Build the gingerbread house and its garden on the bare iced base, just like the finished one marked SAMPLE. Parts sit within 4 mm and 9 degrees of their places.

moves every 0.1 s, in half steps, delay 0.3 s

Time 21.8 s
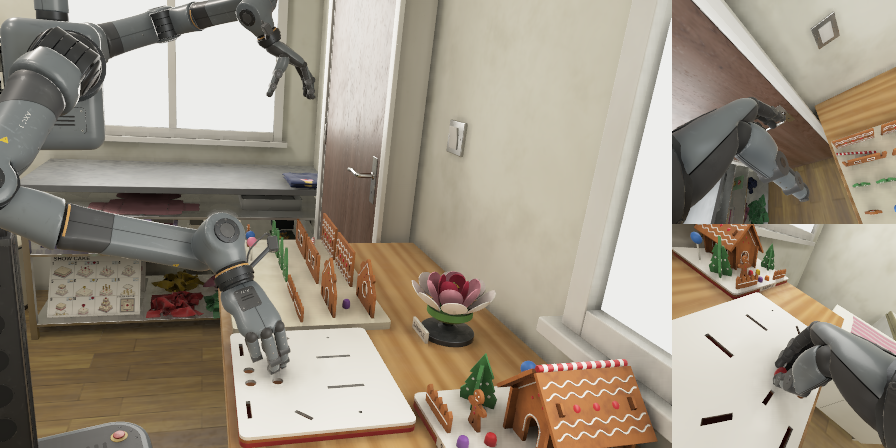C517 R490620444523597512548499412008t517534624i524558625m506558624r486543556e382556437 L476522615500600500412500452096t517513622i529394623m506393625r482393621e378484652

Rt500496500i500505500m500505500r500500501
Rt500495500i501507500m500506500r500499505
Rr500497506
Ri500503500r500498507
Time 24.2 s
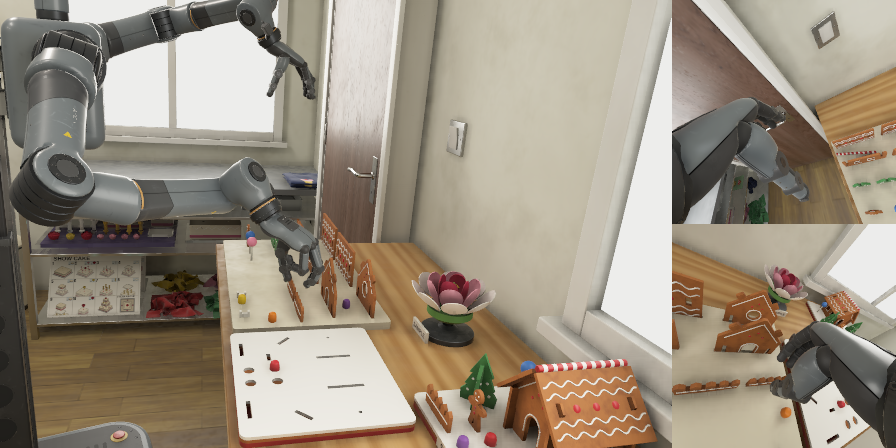C517 R493606500505600504595497470030t516523624i526570625m506570624r487540566e408552437 L476522616500600500412500452096t517513622i529394623m506393625r482393621e378484652

R422522512496478503500e468476480
R447522507498486502500
R471520502500492502500
R490514501
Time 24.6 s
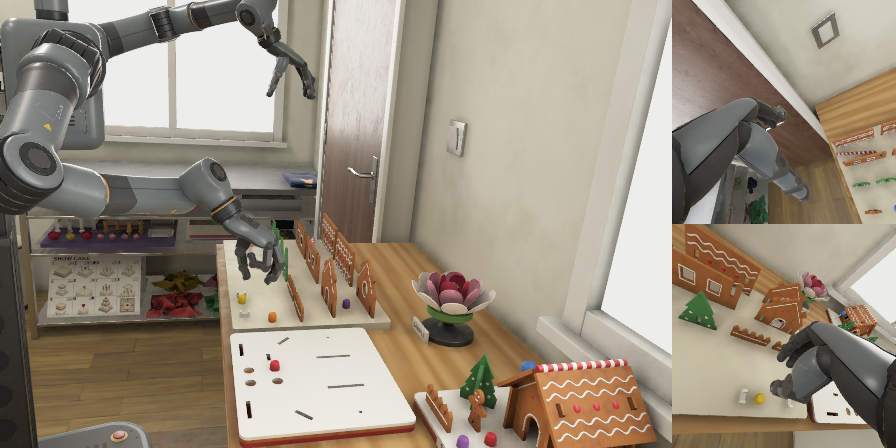C517 R472609505501600500600499492030t516523624i526570625m506570624r487540566e399547432 L476522615500600500412500452096t517513622i529394623m506393625r482393621e378484652

hold
hold
hold
hold
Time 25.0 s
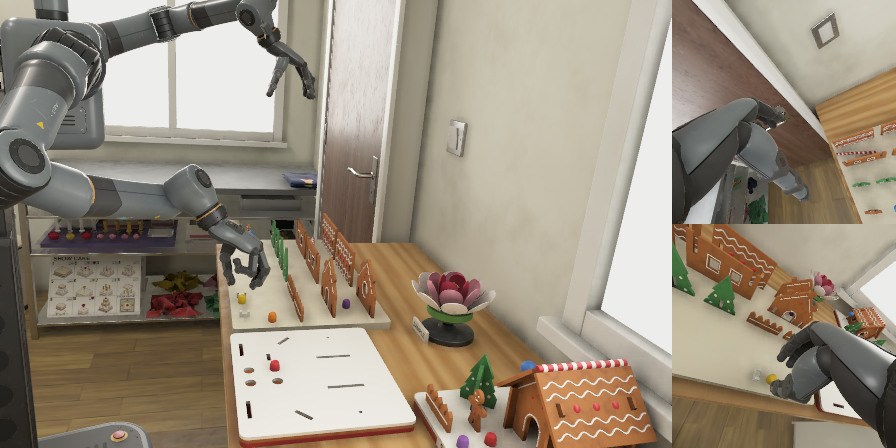C517 R466613506501600499600499498030t516523624i526570625m506570624r487540566e396545430 L475522615500600500412500452096t517513622i529394623m506393625r482393621e378484652

R500508498
R501520496
R501530496498500500500
R500534498t500505500i500497500m500498500
R500528500t500507500i499494500m500496500
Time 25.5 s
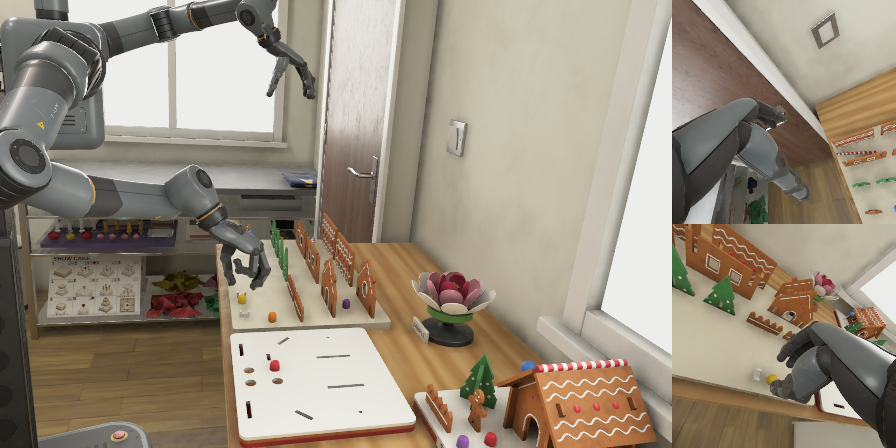C517 R467613505501600500600499498030t516523624i526570625m506570624r487540566e396546430 L475522615500600500412500452096t517513622i529394623m506393625r482393621e378484652

R500520500t500507500m500496500
Rt500506500i499494500m500495501
Rt500505500i499494500m500495501
Rt500505500i499494500m500495500
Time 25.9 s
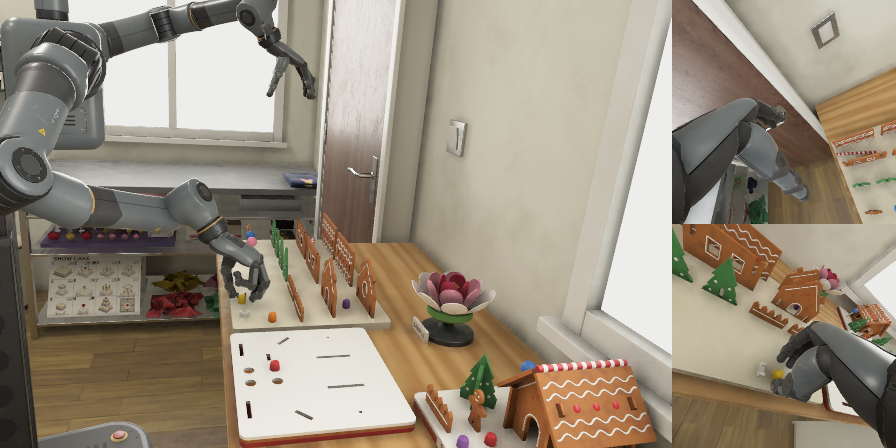C517 R467620505501600498600499498025t516527624i525567625m506569624r487540566e395549432 L476522615500600500412500452096t517513622i529394623m506393625r482393621e378484652

Rt500505500i499494500m500494500
Rt500501499i500498499m500494499
Ri500499499m500494499
Rt501503499i500497499m500499499
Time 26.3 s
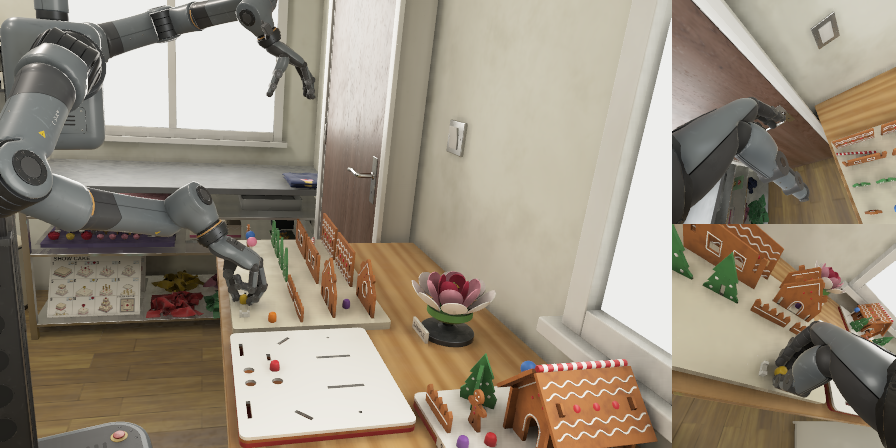C517 R467621505501600499600499498012t516533624i525560625m506563625r487540566e395549432 L475522615500600500412500452096t517513622i529394623m506393625r482393621e378484652

Rt501508498i500495499m500499499
Rt501510498m500499499r500500497
Rt501508498m500498499
Ri500495498m500497499r500500497
